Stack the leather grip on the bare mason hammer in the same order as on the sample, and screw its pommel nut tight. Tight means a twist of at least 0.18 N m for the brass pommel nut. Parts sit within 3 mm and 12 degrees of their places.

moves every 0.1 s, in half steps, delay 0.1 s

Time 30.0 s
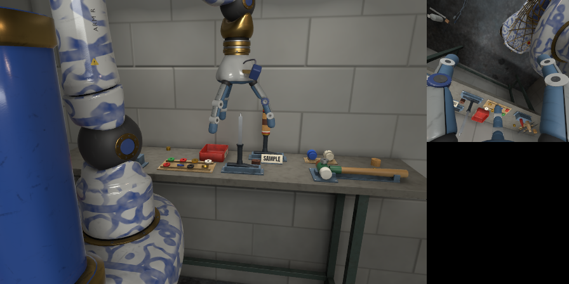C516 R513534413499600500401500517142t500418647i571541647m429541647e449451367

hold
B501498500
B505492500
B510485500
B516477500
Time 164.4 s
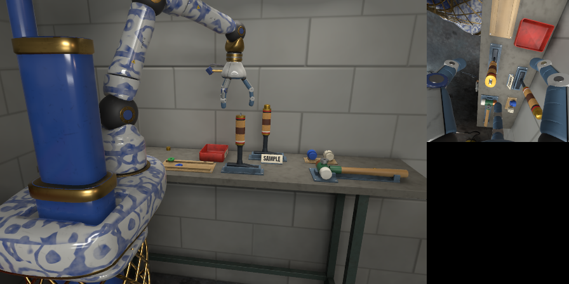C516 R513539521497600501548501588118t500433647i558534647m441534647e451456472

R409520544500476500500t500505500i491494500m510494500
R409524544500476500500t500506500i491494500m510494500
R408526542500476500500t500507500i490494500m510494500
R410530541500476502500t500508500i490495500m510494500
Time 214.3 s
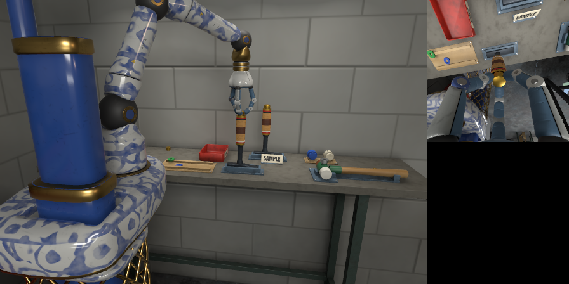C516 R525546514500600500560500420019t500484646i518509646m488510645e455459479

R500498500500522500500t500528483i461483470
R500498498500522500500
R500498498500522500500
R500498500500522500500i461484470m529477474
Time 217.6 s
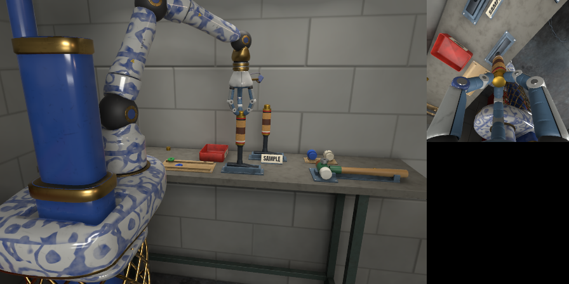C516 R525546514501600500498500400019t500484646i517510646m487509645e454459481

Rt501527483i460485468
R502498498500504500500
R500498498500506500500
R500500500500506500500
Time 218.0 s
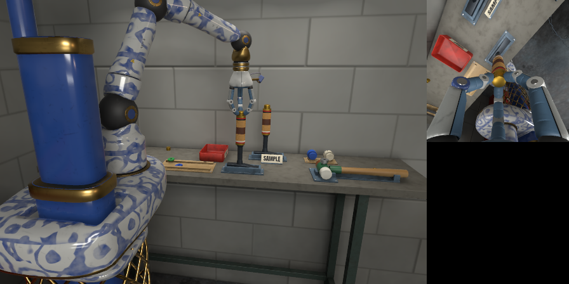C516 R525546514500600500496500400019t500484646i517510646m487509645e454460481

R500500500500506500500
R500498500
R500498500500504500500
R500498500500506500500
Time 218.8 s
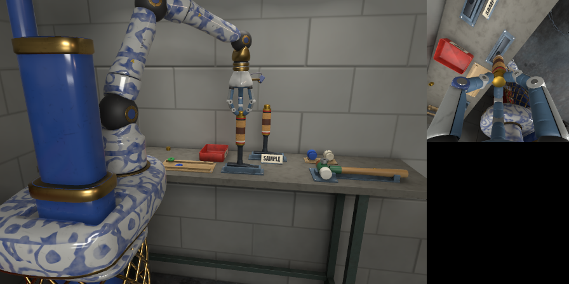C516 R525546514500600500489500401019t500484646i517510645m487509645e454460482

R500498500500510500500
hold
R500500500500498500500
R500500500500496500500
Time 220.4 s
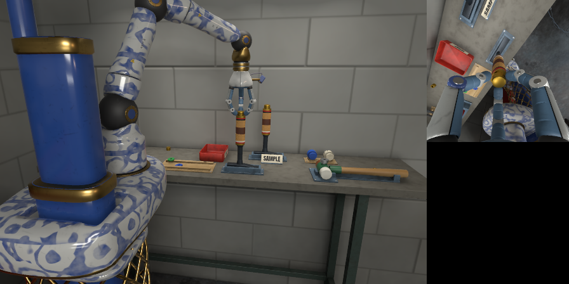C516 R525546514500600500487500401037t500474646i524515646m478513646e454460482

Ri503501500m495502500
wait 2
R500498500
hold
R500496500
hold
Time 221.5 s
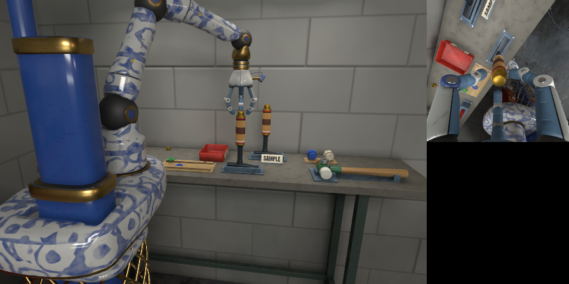C516 R525544514500600500487500401046t500469646i527516646m473516646e453459481

R493432493
R479426486
R458438473
R435460457
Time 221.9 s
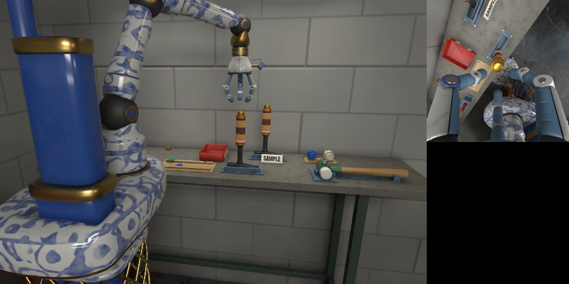C516 R522530512501600500487500401046t500469646i527516646m473516646e448455473

R426480453
R435490457
R451494469
R470496481
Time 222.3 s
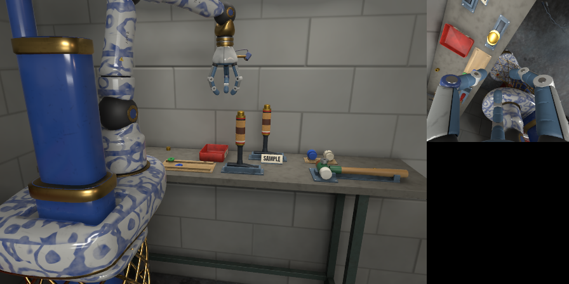C516 R507525502501600501487501401046t500469646i527516646m473516646e439451456

R484498489
R493500495
hold
hold
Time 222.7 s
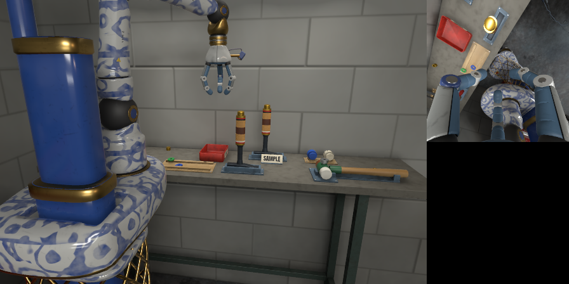C516 R504525500501600500487500401046t500469646i527516646m473516646e438451453

hold
hold
R481510510500494502500
R463520519499486504500
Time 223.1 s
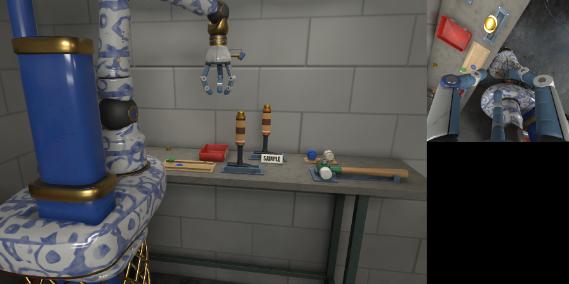C516 R503526501500600500489500401046t500469646i527516646m473516646e438451453

R450526524495478507500
R444532529496470509500
R443534531496466511500
R440534530496464513500
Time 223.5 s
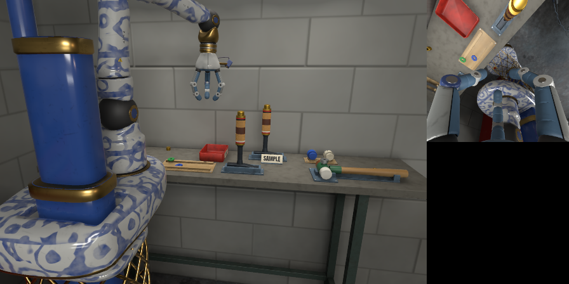C516 R490533507494600496510496401046t500469646i527516646m473516646e437451454

R440534530496464513500
R442534529496466513500
R446538528498466513500
R448544528499466514500
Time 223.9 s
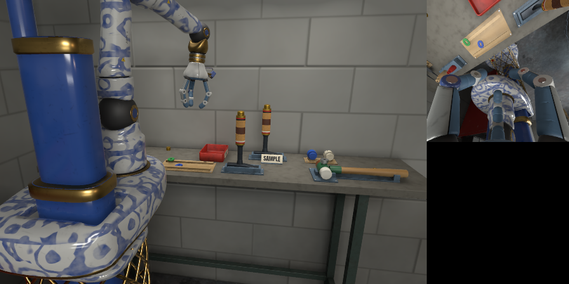C516 R477541513487599490537496407046t500469646i527516646m473516646e437451459

R454548525499466514500
R460554524501466514500
R463560521503466514500
R471564518503466516500
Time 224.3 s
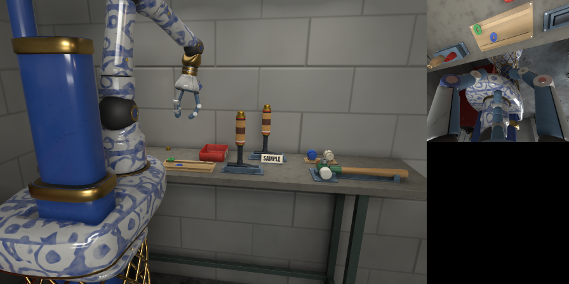C516 R467553518479597485561501420046t500469646i527516646m473516646e439453469

R480568514503466516500
R486572513503466516500
R492570510503468516500
R495572507503468516500
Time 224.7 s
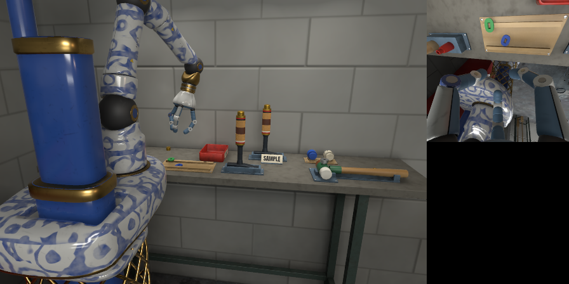C516 R464569521472594480578511439046t500469646i527516646m473516646e442458484

R499574506505470513500
R503572504505476513500
R503562504503486507500
R503550504502494502500
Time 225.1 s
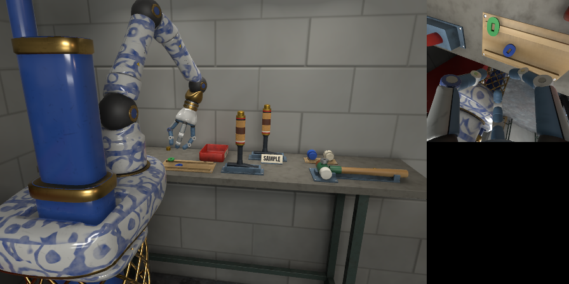C516 R464584522467591477586520454046t500469646i527516646m473516646e449466496

R500534502
R500520500
R500512500500500500500
R500508500
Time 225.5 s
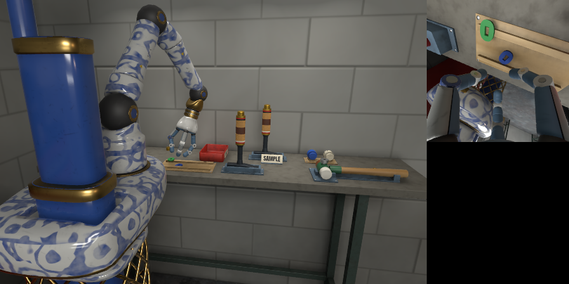C516 R464590522467591476587520455046t500469646i527516646m473516646e450469500

hold
R500500500
R500500500
hold
R500500500
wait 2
R500500500
hold
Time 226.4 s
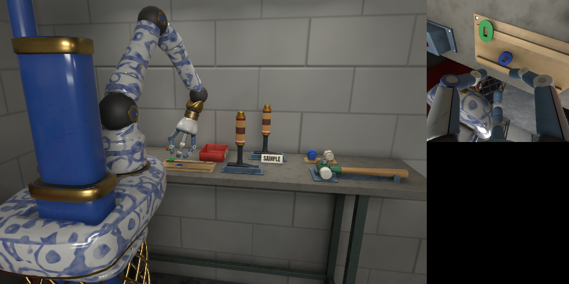C516 R464591522467591476587520455046t500469646i527516646m473516646e450469500

R500502500
hold
hold
hold
R500518500
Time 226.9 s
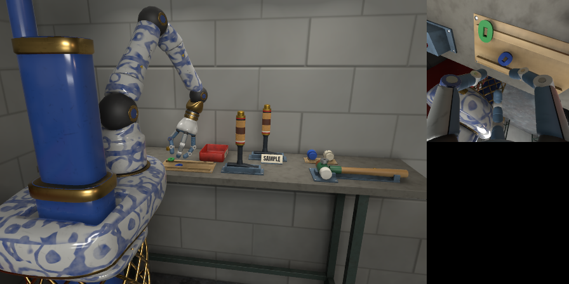C516 R464591522467591476587520455046t500469646i527516646m473516646e451469500

R498534500
R498536500
R498528498
R500518500502500500500
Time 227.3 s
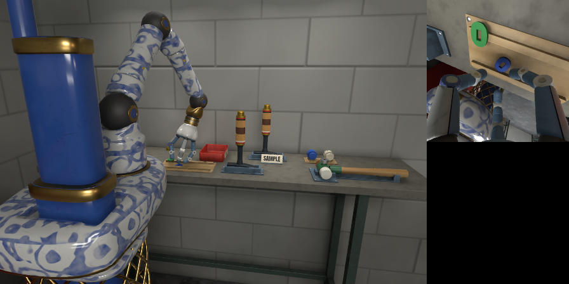C516 R463598522467591476587520455046t500469646i527516646m473516646e453473505

R498510502
R496506503
R495502505
R493500507
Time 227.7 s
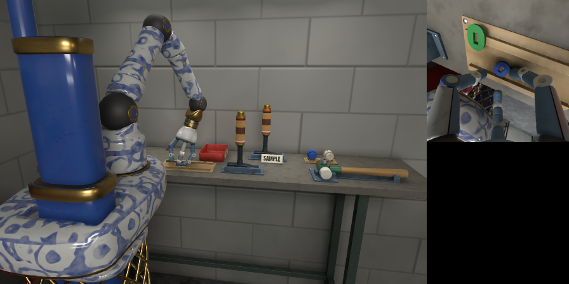C516 R463600523467591477587520455046t500469646i527516646m473516646e453474505

R493500507
R493500507
R493498507
R495498505
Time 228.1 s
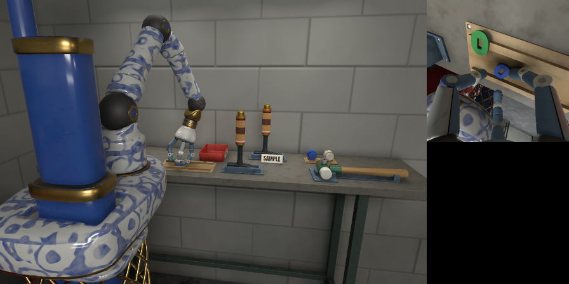C516 R461600524467591477587520455046t500469646i527516646m473516646e452474506

R496500503
hold
hold
hold
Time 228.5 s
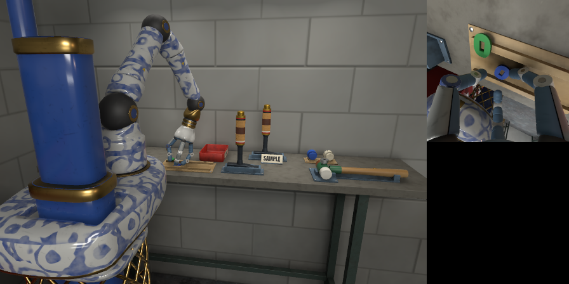C516 R461600525467591477587520455046t500469646i527516646m473516646e452474506

R496498503
R493500505
R493500507
R493500507
R495500505
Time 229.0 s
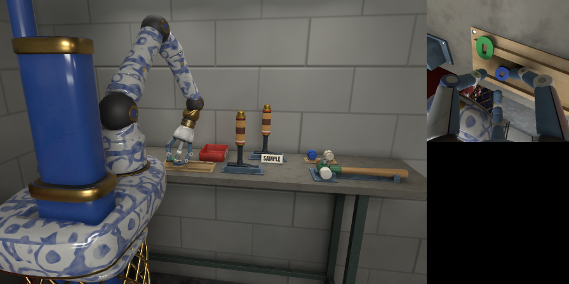C516 R459600526467591477587520455046t500469646i527516646m473516646e451474507

R495500505
hold
R496498503
hold
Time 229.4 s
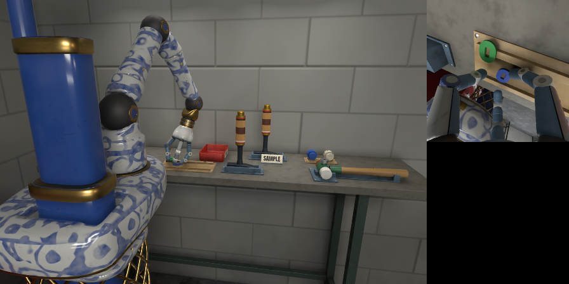C516 R458600527467591477587520455046t500469646i527516646m473516646e450474507

hold
R500500500
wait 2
R496500501
R494500503i500500501
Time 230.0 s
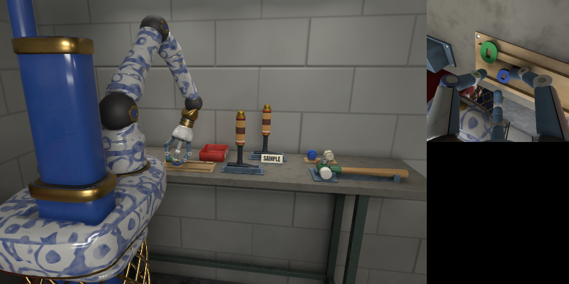C516 R458600527467591477587520455046t500469646i527516646m473516646e450474507

R494496503
R496488503
R498470500
R498452498503500495500
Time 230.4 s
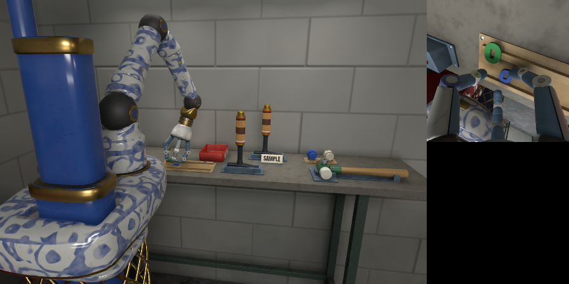C516 R457596528467591477587520455046t500469646i527516647m473516646e449472505

R497440496508500488500
R499436494513500481500
R499436492518500474500
R499436492519500472500
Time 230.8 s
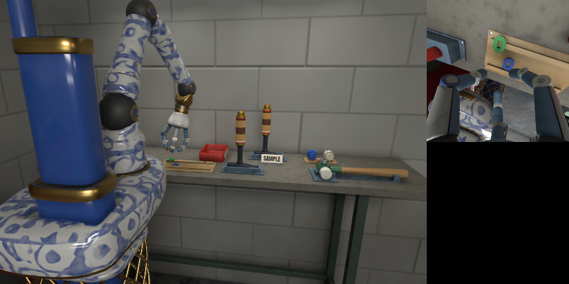C516 R457583527480597487589512456046t500469646i527516647m473516646e441461490

R498434490519500472500
R498440490518500474500
R499452494511500482500
R501464496504498491500
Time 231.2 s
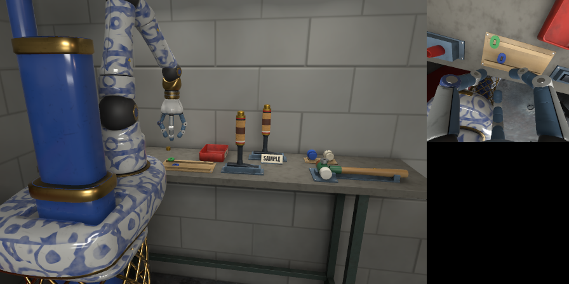C516 R457570525498600500590501457046t500469646i527516647m473516646e435453470

R502478498
R502486498
R500492498
R500496500
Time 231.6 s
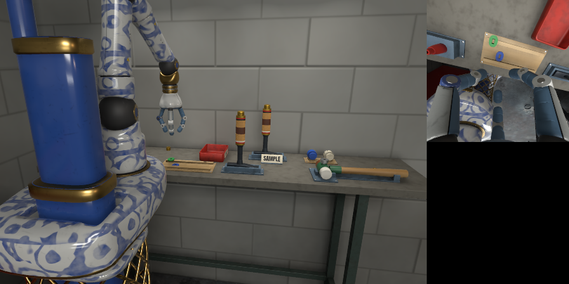C516 R458566525500600500591500458046t500469646i527516647m473516646e435452466

R500498500
hold
hold
hold
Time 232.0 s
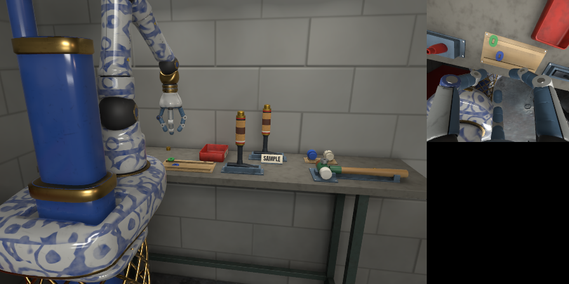C516 R458566525500600500591500458046t500469646i527516647m473516646e435452466

hold
hold
hold
hold
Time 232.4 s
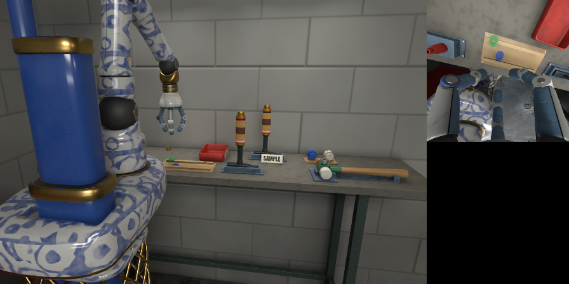C516 R458566525500600500591500458046t500469646i527516647m473516646e435452466

done
